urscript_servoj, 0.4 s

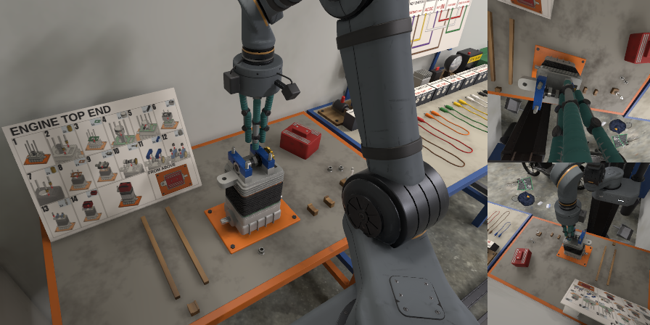R joints 35 -35 22 97 -21 71 -78, 548 -96 239, -1 -2 -100, 86 -51 0, 23. Torso joints 789. Base. Camera 36 242 684, 65 -39 -65, -50 -87 2
servoj([0.6123, -0.6100, 0.3868, 1.7009, -0.3652, 1.2463, -1.3677])
rq_move(210)
set_torso([0.789])
set_base([0.000, 0.000, 0.0000])

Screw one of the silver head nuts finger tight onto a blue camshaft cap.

servoj([0.6122, -0.6115, 0.3869, 1.7043, -0.3640, 1.2417, -1.3665])
rq_move(255)
